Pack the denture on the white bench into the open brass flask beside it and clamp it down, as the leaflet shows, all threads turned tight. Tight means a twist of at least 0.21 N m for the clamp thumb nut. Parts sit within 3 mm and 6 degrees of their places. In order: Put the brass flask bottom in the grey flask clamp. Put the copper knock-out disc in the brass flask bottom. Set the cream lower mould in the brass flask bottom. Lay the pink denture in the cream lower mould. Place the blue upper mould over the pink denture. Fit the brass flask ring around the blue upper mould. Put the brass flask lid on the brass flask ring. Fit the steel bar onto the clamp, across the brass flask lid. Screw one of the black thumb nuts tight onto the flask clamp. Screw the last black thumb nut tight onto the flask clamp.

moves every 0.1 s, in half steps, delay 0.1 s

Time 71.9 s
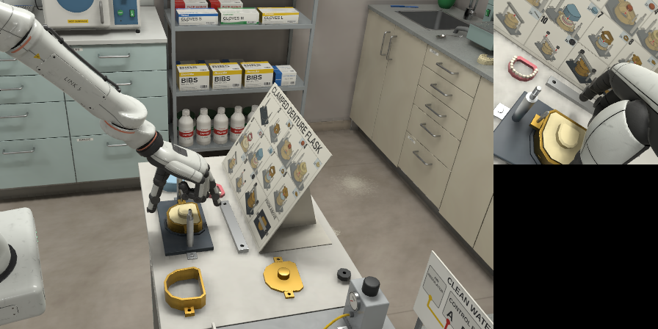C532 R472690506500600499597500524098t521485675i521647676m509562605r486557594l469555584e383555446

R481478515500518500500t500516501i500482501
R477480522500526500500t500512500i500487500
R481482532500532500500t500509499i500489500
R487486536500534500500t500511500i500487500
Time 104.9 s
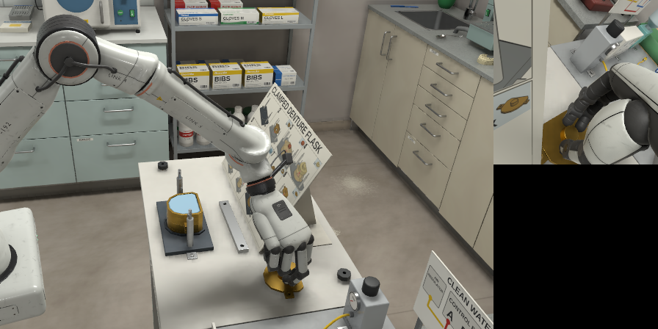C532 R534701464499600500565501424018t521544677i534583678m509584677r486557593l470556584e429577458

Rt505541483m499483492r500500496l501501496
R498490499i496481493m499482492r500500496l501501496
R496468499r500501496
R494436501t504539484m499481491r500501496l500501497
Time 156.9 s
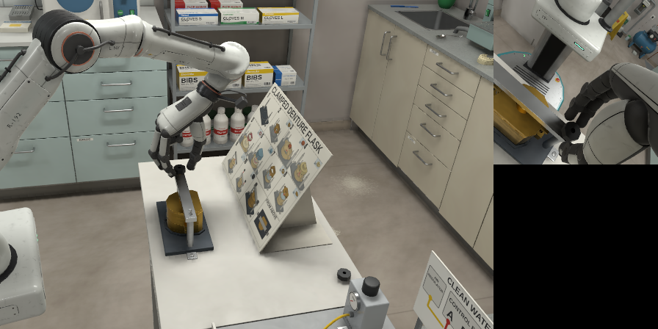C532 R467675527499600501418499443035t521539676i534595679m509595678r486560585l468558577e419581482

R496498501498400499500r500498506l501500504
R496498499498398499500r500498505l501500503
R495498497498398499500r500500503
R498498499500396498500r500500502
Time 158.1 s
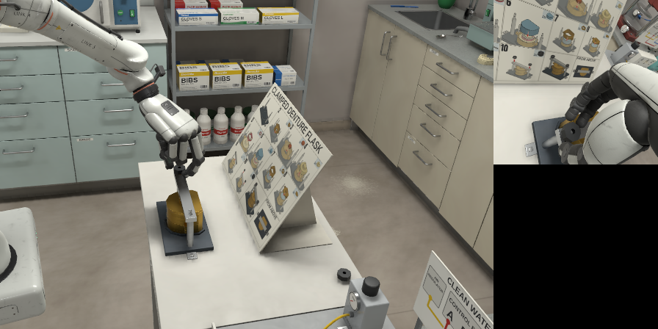C532 R466676526498600497596501473035t521539676i533594678m509595678r486557594l469555585e385557456

R497496495504420499500
R497498497504426499500
R497498497504440501500
R499498496502452501500
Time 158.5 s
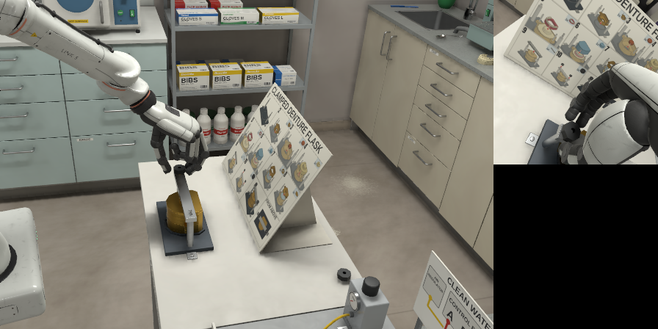C532 R465676526499600497595501531035t521539676i533594678m509595678r486557594l469555585e380555446

R501496496502464500500
R501498498504472499500
R501498498504476501500
R501498496502478501500
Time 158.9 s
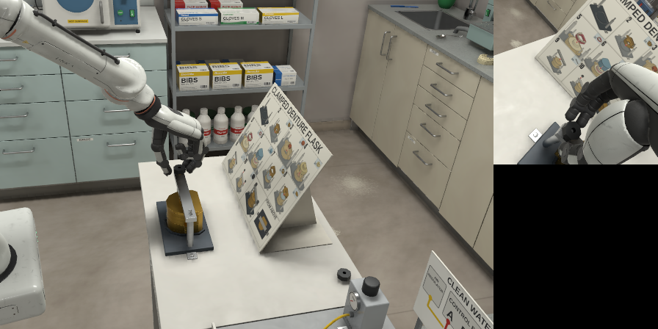C532 R465676526500600498583501555035t521539676i533594678m509595678r486557594l469555585e379555444

R501498498500480500500
R501500498500482500500
R500500498500482502500
R500498498502484500500
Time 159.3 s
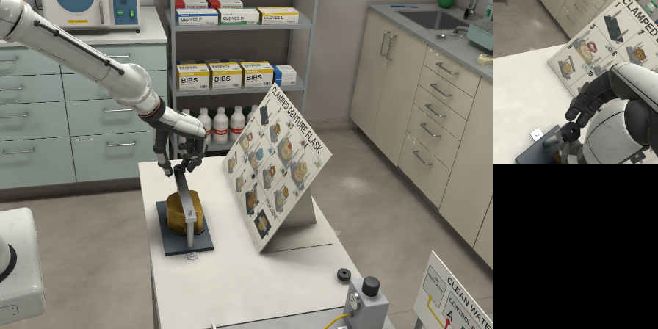C532 R466676526500600498574502567035t521539676i533594678m509595678r486557594l469555585e380555444

R500498498502482500500
R499498496500480500500
R501498498500478502500
R501498498500476502500
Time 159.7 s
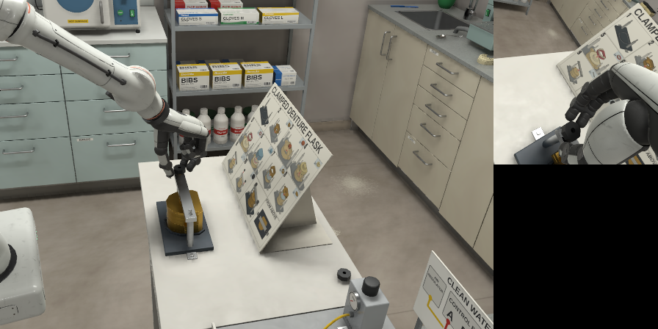C532 R466676526500600498564501577035t521539676i533594678m509595678r486557594l469555585e381555444

R501500498500472500500
R500500498500466500500
R500498498502460500500
R501498498502456501500
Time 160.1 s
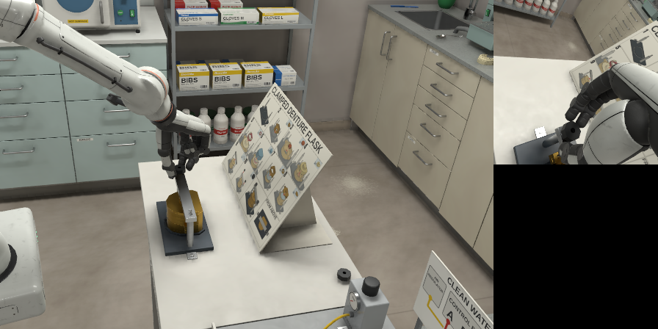C532 R466676526500600498544502590035t521539676i533594678m509595678r486557594l469555585e385555446

R501500498500448502500
R501500498500438502500
R501500498500430502500
R501500498500424502500
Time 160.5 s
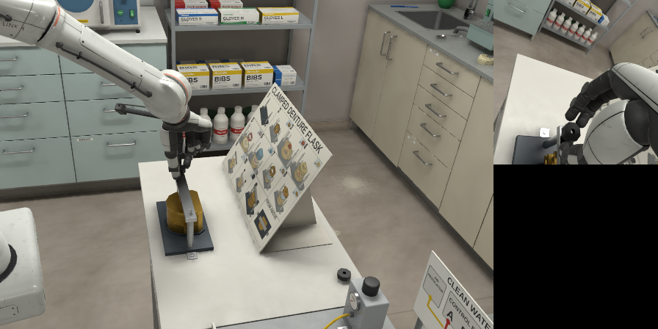C532 R466675526501600499504501600035t521539676i533594678m509595678r486557594l469555585e395558450

R501502498499416502500
R501502496499412502500
R501502498499412502500
R501502498497414503500
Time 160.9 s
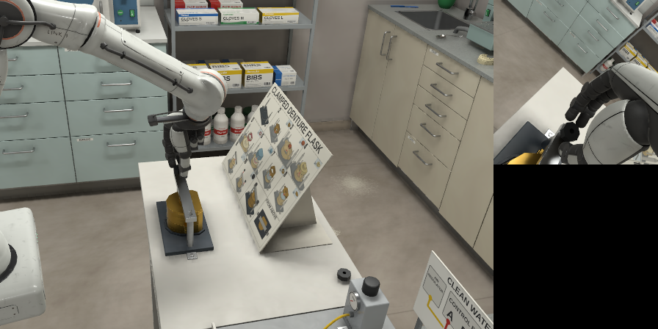C532 R467675526501600501443500582035t521539676i533594678m509595678r486557594l469555585e410565458

R500502498497432503500
R500502498497452503500
R499500496496472501500
hold
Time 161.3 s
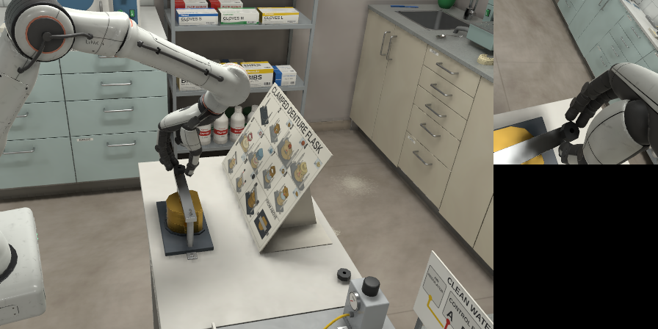C532 R467676527500600501413499548035t521539676i533594678m509595678r486557594l469555585e418571465

R499500496
hold
hold
hold
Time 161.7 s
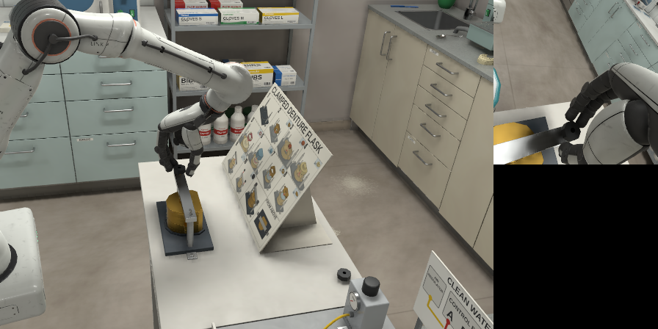C532 R467676526500600500412500547035t521539676i533594678m509595678r486557594l469555585e418571465

R500498498500502500500t500504500i500497500m500495500
hold
Rt500504500i500496500m500495500
Rt500504500i500501500m500496500
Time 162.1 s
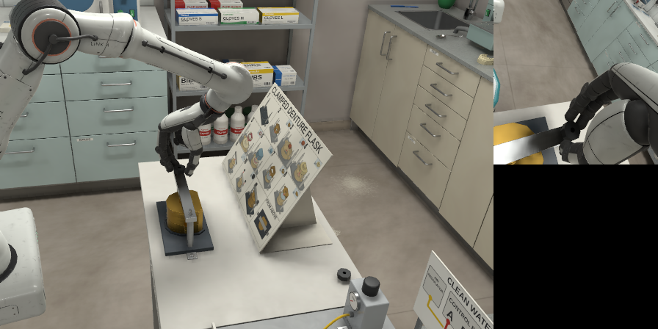C532 R467676526500600500412500548028t521542676i534592678m509590678r486557594l469555585e418571465

Rt501500500i500501500m500499500
R499498496500504500500t501506498i500497499m500496498r500500498l501501498
R499498496500518500500t502515495i499491498m499492496r500500496l501501496
R497498495500536500500t501512497i499493499m499494497r500500496
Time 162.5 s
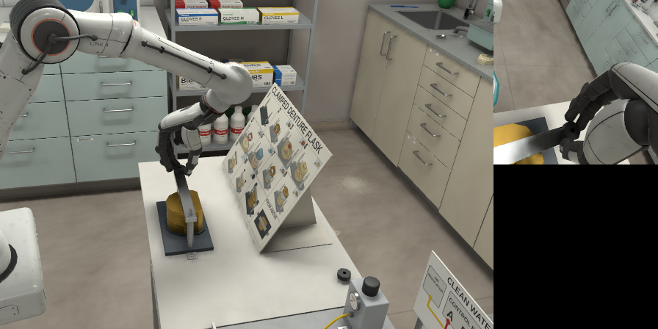C532 R467676526500600499415500553023t521546675i534591677m509588677r486557592l470556583e417570464

R497496495502560500500t502514496i499493498m499492497r500500496l501501496
R497496495502580500500t503518495i499491498m500491497r500500496l501501496
R497496495501588498500t503521493i498490497m500490496r500500496
R497496495501588498500t504523493i498489497m500490496r500501496l500501497
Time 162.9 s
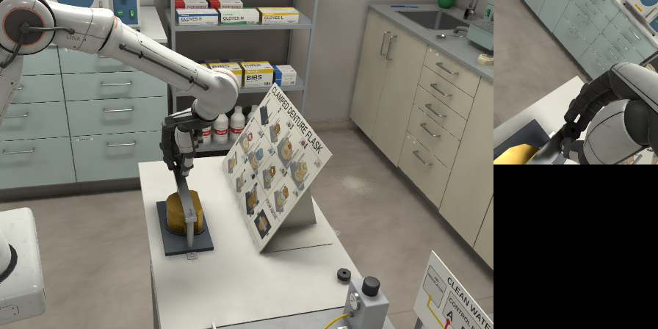C532 R467676526499600499454500589021t521546675i534590678m508588677r486557587l470557578e407563456

R495496497501586498500t504524491i498488496m500489495r500501496l500501497
R495496497501582498500t504526491i498486496m500487495r500501496l500501497
R495496497501574496500t504524492i498487496r499501496l500501497
R495494497501566496500
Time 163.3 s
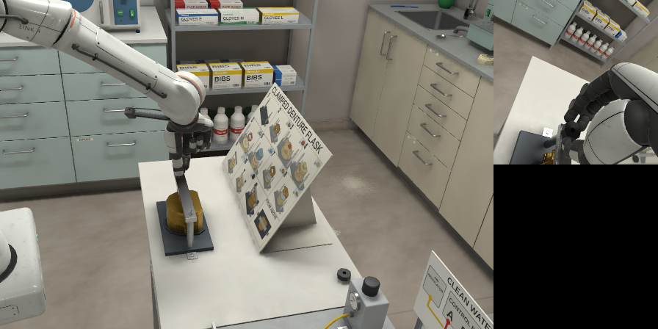C532 R466676526499600499514501599020t521547675i534590678m509587677r486558582l470558574e392557449

R496494499501556498500t504522493i498488497m499489496r499502498l500501498
R496496499500550498500t504520494i498489497
R496496499500542498500t503519494m500490496r500502499
R496496499500534498500t503518495i498490497r500502499
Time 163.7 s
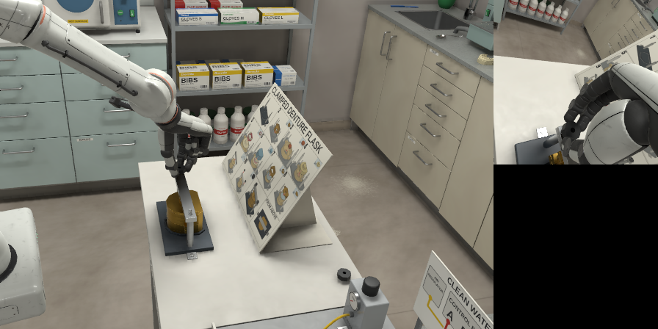C532 R466676526499600499550501587021t521547676i534590678m508587677r486560580l469559573e384555445

R496496499500530498500t503517495m500491497
R496496499500526498500
R496496499500522498500t503516495i498491497m500492497
R498496499500520498500t503515496m500492497
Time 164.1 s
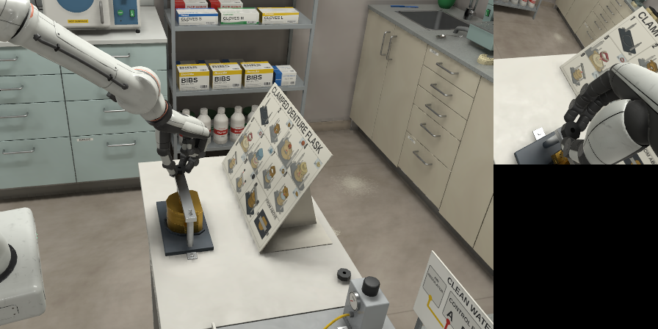C532 R466676526499600499566501575021t521547676i534590678m509588678r486561580l469559572e381555444

R498496499500520500500t503514496i498492498
R496496499500518500500
R496496499498518500500m500493497
R496496499498518500500
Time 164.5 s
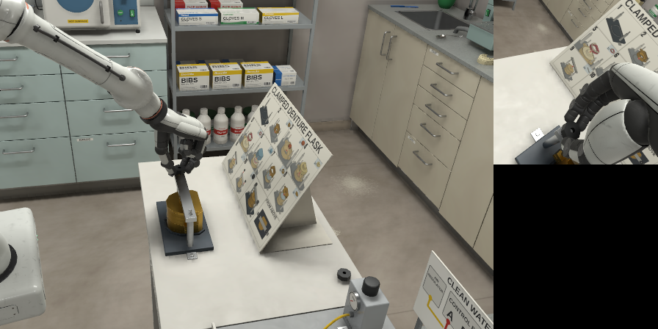C532 R466676525499600499576501565021t521547676i533591678m509588678r486561580l469559572e380555444

R496496501500520498500t503513496
R496496499500520498500
R496496499500524500500
R498496500500528500500i499491497
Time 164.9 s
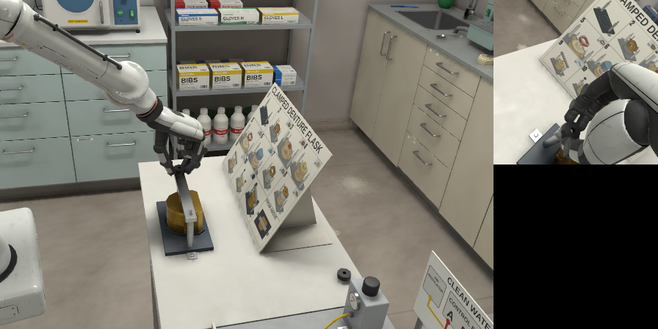C532 R466676525499600499585501552022t521547676i533591678m509588678r486561580l469559572e379555444

R496496501498534500500
R496496501498542500500
R496496501500556498500
R499496502500568498500t503515495i498490497m500491496
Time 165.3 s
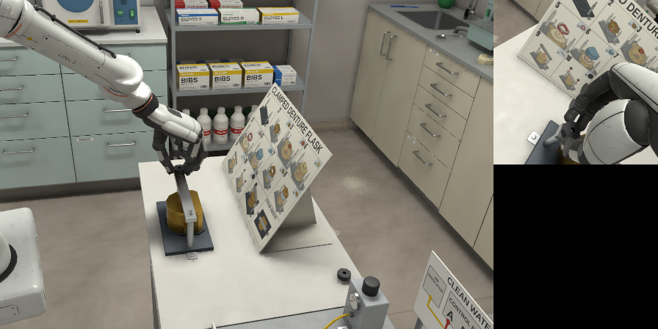C532 R466676526499600499598501521021t522547676i534591678m509588678r486561580l469559572e380555447

R499496502498578499500
R499496502498584500500t502516495m499491497
R501496504498588500500t502517495i498489497
R501496504498590500500t502518495
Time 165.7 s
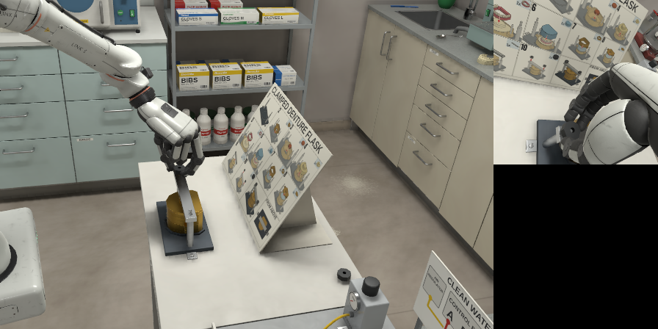C532 R466676526499600499592501461021t522546676i534590678m508587678r486561580l469559572e387558460

R500496502498596500500
R500496502498598500500t503517495
R502496501498600500500
R502496500498602500500t503515496i499491498m500493497
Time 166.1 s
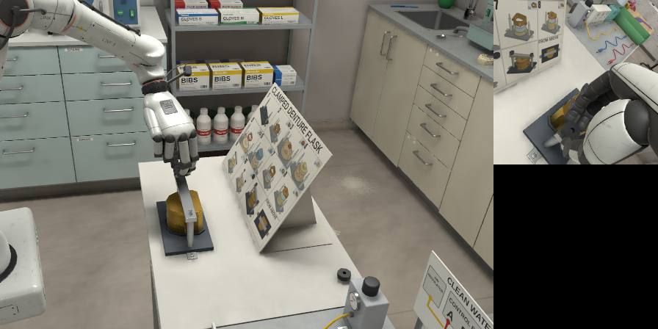C532 R466676527499600499541500409021t521546676i534590678m508587678r486561580l469559572e398567476

R502498500500602502500t502514496
R504498499500604502500t502513496i498492497m500494497
R503498497500602502500t502512497
R503498497500600502500t502511497i498493498m500495498
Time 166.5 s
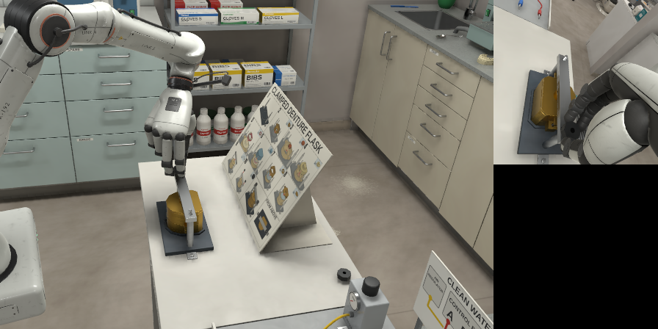C532 R466676527499600499466499406021t521546676i533590678m508587678r486561580l469559572e411578485

R501496498502602501500t503513496i499492498m500494498
R501496496502602501500t503515496i499491498m500493498
R501496496502594501500m500493497
R501496496502582501500
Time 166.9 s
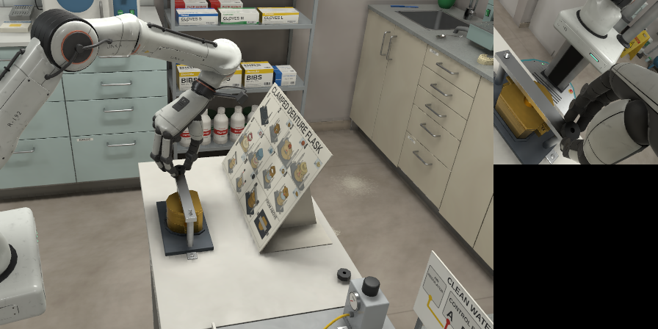C532 R467676527499600500412499453021t522546676i534590678m508587678r486561580l469559572e421582481

R500496494502568500500t502513496
R499496494502550500500
R499496496502528501500t502512497i498492498m500494498
Rt502513496m500495498
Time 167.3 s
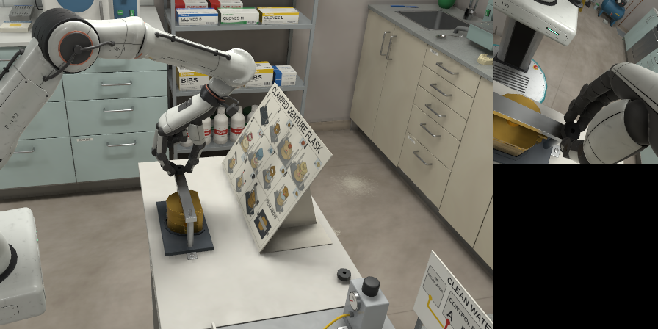C532 R467676527499600499401499489021t521546676i534590678m508587678r486561580l469559572e422579476

hold
Rt502508498i499495498m501497499
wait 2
R499496496i499494498
Rt502510497i499493498m500496498
Rt502511497m500495498
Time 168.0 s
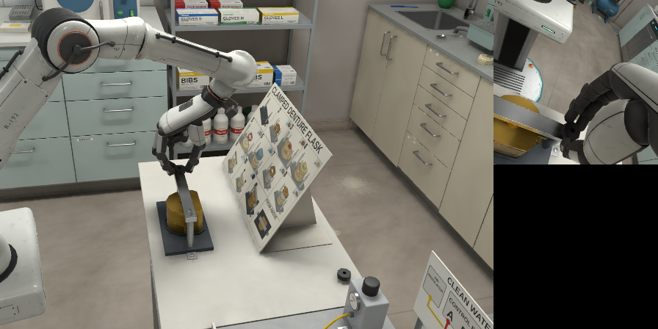C532 R467676527499600500401499490021t521546676i533590678m509587678r486561580l469559572e422579475

Rt502513497i499492498m500494498
Rt502515495i498491497m500493497
Rt502516495i498490497
Rt501508498i499495499m500496499
R499494496500498500500t500499500i501500500m500500501
Rt500499500i500501500m500501500
R499496496t500498500i500502500m500502500
R499498496500490500500t500498500i500502500m500502499
R500498498500474500500t500498500i500503500m500503499
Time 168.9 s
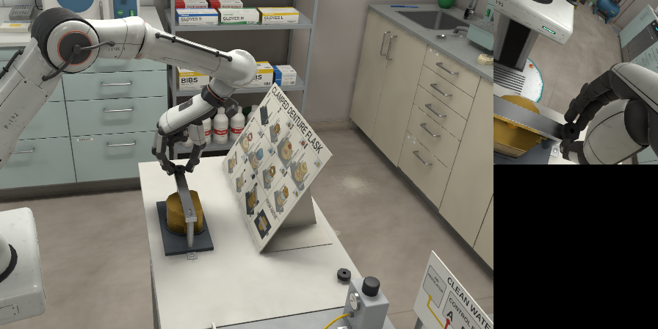C532 R467675526499600500401499488026t521543676i534592678m509590679r486561580l469559572e422579476

R500498498500454500500t500497500m500503499
R500498498500434500500i499500500m500503500
R496500501500420498500i500499500
R497500503500410498500m500502500r500498505l501497503
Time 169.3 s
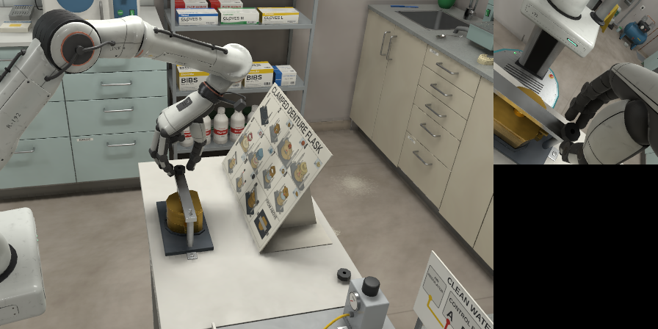C532 R467675526498600501413499450032t521540676i533594678m509593678r486561580l469559572e420581481

R496498501498404499500t501499500i500501500l501496505
R498498499498402499500t500498500i500501500r500496506l501498507
R496498499498400499500r500498507l500499504
R495498497498400499500r500499506l500500503
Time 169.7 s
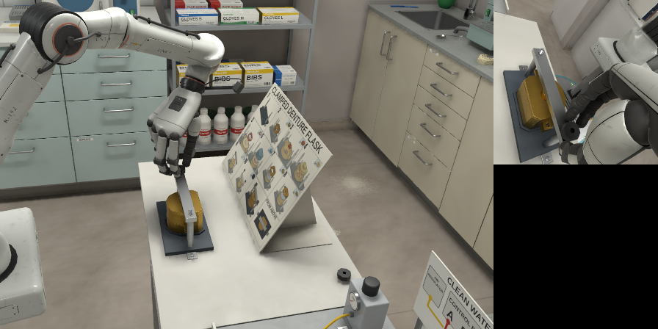C532 R467676527498600501468500405034t521539676i533594678m509595678r486557586l469556578e410576484

R495498497498398499500r500500506l500500502
R497498497500398498500r500500503l501500502
R498496499500400498500r500500503l501500502
R495496497500402498500l501500502
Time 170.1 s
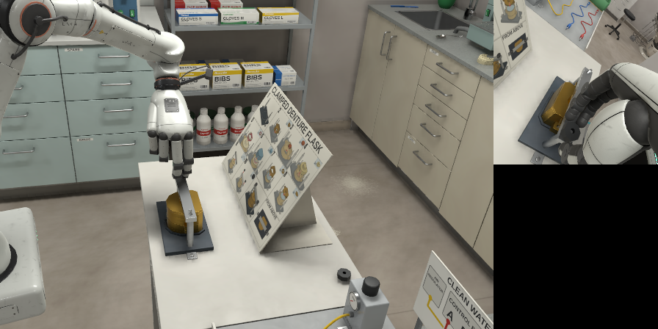C532 R466676527498600499543500410035t521539676i534594678m509595678r486557592l469556581e396566475

R495496497502404500500l500500503
R497496495502406500500
R497498495502410500500
R497498495502412500500
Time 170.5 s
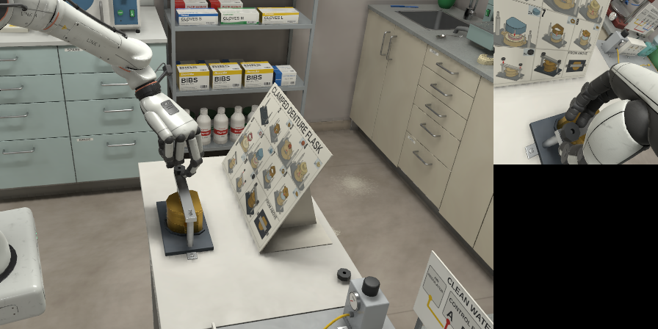C532 R466676526498600498592501461035t521539676i534594678m509595678r486557594l469556584e386558458

R497498495504416499500l501500500
R497498495504420499500
R497498497504430499500
R499498496504444499500
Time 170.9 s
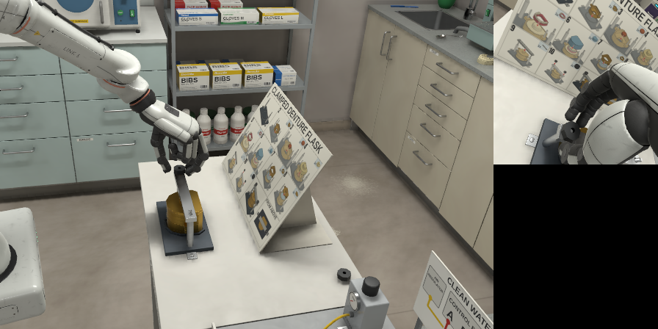C532 R466676526499600497598502522035t521539676i534594678m509595678r486557594l470556584e380555447

R501498496504456499500
R501496496502466501500
R501496498502472501500
R502498500502478500500
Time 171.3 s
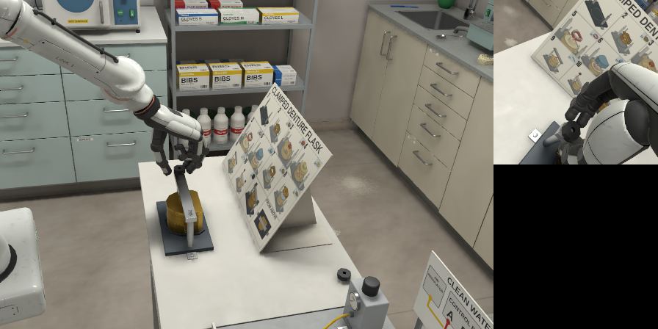C532 R465676526499600497585502552035t521539676i534594678m509595678r486557594l470556584e379555444

R500500498502480500500
R499500496502482501500
R501498496502482501500
R501498498500482500500
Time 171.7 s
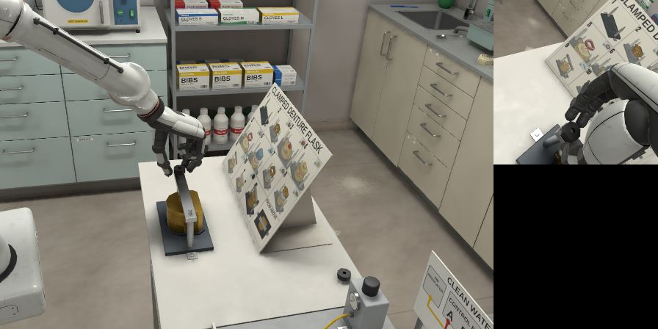C532 R466676526499600498577501564035t521539676i534594678m509595678r486557594l470556584e379555443

R501498498500482500500
R500500498500482500500
R500500498502480500500
R500498498502478500500
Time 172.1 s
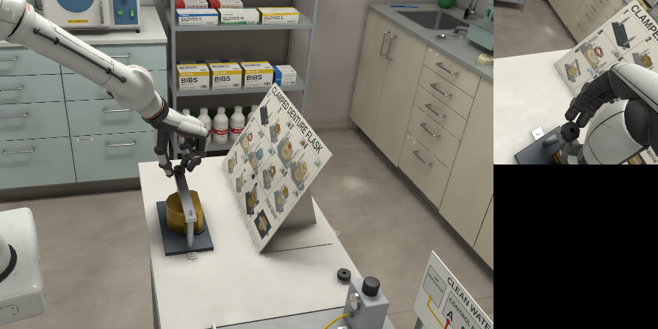C532 R466676525500600498567502574035t521539676i534594678m509595678r486557594l470556584e381555444

R500498498500476500500
R500498498500474502500
R500500498500470502500
R501498498502464500500
